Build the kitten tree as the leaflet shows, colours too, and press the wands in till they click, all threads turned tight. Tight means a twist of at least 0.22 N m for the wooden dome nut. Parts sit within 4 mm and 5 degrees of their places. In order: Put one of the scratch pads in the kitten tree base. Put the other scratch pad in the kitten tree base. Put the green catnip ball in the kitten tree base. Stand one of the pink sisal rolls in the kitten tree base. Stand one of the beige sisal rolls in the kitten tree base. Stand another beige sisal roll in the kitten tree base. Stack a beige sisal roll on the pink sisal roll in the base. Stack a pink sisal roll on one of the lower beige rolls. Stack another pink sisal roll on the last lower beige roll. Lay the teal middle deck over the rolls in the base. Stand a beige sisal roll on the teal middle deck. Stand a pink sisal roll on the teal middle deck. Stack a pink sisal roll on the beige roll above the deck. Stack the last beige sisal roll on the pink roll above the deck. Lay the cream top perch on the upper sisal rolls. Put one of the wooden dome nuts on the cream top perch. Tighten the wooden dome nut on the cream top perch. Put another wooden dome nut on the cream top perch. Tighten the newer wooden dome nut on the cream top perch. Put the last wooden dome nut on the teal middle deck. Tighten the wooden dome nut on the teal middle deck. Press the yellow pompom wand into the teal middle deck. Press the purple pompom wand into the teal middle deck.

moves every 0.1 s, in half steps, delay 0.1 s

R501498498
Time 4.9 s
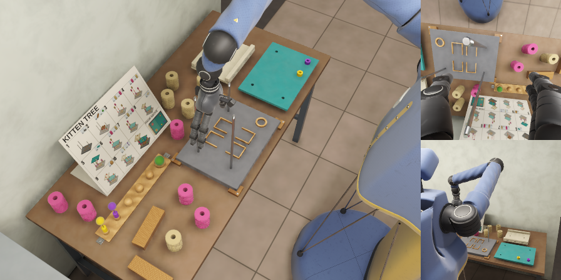C556 R497794471500600501452501412152t500408677i515590678m485590678e564672549

R501494498
R502482496e498488499
R502466496e498472499
R502454496e498462499
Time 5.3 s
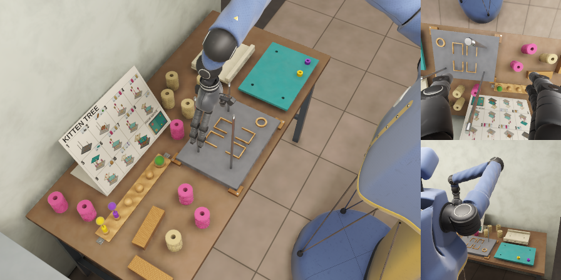C556 R497791471500600501452501412152t500408677i515590678m485590678e564671549

R502448496e500460500
R501454498e500462500
R501460498e497466501
R501460498e496466500
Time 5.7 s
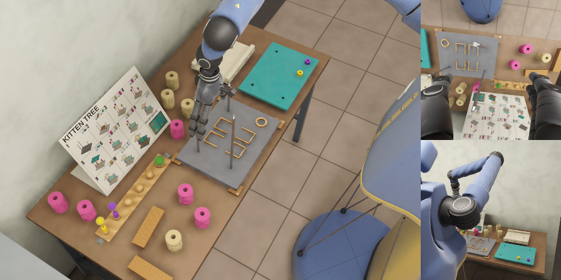C556 R497781471500600501452501412152t500408677i515590678m485590678e565661549

R502456496e498462499
R502458496e498466499
R502458496e498466499
R501464498e496468500
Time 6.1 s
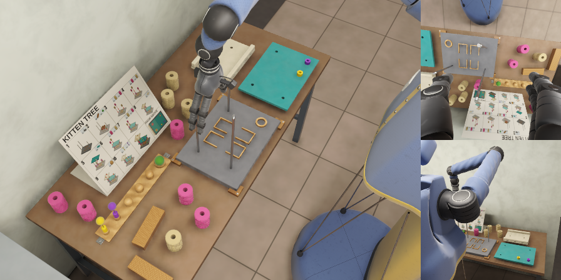C556 R497772471500600501452501412152t500408677i515590678m485590678e565652549

R501476498e494474499
R500490496e496490500
hold
hold
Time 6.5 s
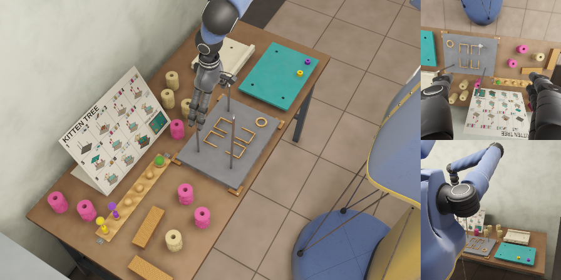C556 R497769471500600501452501412152t500408677i515590678m485590678e564646549

hold
hold
B500501500
B498507502
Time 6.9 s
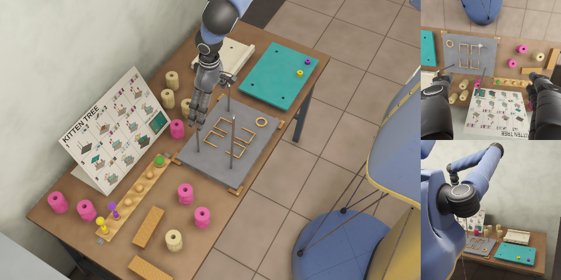C556 R497768471500600500452501412152t500408677i515590678m485590678e564646549

B494518504
R500498491 B491529507
B488538509
B486547511
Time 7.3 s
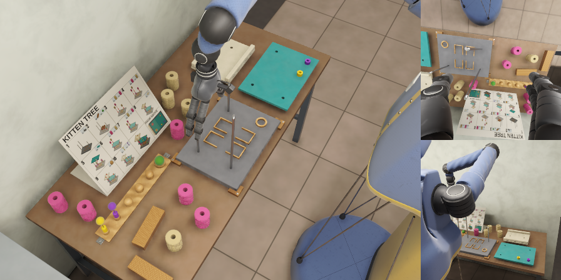C556 R495768459500600500453500412152t500408677i515590678m485590678e561646539

B483554513
B482558514
B481561515
B480563515
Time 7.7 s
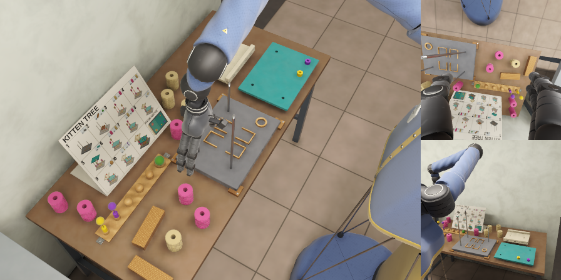C556 R488768427500600501457501410152t500408677i515590678m485590678e552646512

B481561515
B482558514
B484551512
B486544511
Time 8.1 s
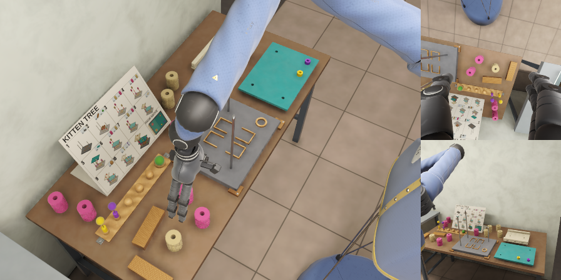C556 R483768392500600501461501408152t500408677i515590678m485590678e543646480

B489535509
B493525506
B496515503
hold
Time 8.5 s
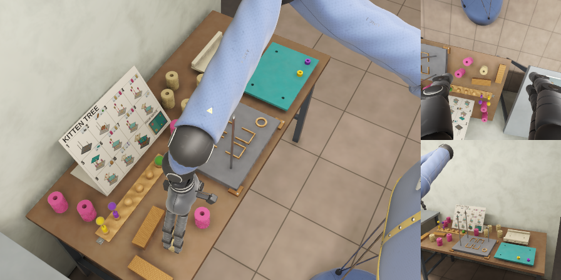C556 R481768374500600501463501407152t500408677i515590678m485590678e538646461

hold
hold
hold
hold
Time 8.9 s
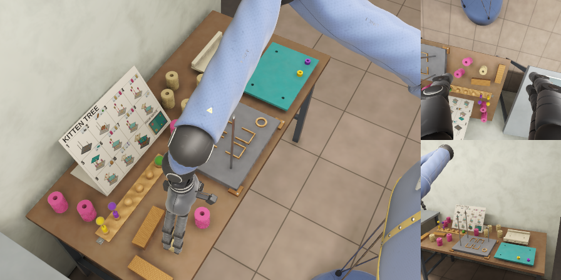C556 R481768374500600500463501407152t500408677i515590678m485590678e538646459

hold
hold
hold
R497508503500496500500t500503500i500497500m500497500
